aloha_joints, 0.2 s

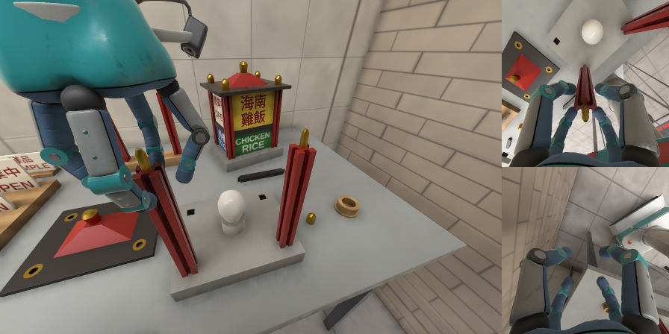R joints 81 88 -101 114 -89 60 120, 388 -418 130, 1 0 -100, -19 98 0, 55, tips 0 -34 123, 34 0 123, 0 34 123, -34 0 123. L joints 95 53 -86 143 -89 74 50, 255 144 209, -1 -2 -100, 52 -85 1, 40, tips 0 27 123, 26 0 123, 0 -26 123, -26 0 123. Torso joints 416. Base. Head 15 35. Camera 162 23 306, 79 21 -57, 26 -97 0
[1.658, 0.922, -1.502, 2.503, -1.562, 1.295, 0.881, 0.32, 0.000, 0.027, 0.123, 0.026, 0.000, 0.123, 0.000, -0.026, 0.123, -0.026, 0.000, 0.123, 1.414, 1.542, -1.762, 1.992, -1.552, 1.045, 2.087, 0.44, 0.000, -0.034, 0.123, 0.034, 0.000, 0.123, 0.000, 0.034, 0.123, -0.034, 0.000, 0.123, 0.416, 0.000, 0.000, 0.000, 0.261, 0.612]

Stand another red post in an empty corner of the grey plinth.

[1.657, 0.921, -1.502, 2.503, -1.562, 1.295, 0.881, 0.31, 0.000, 0.026, 0.123, 0.026, 0.000, 0.123, 0.000, -0.026, 0.123, -0.026, 0.000, 0.123, 1.414, 1.542, -1.762, 1.992, -1.552, 1.045, 2.087, 0.43, 0.000, -0.034, 0.123, 0.034, 0.000, 0.123, 0.000, 0.034, 0.123, -0.034, 0.000, 0.123, 0.416, 0.000, 0.000, 0.000, 0.260, 0.612]
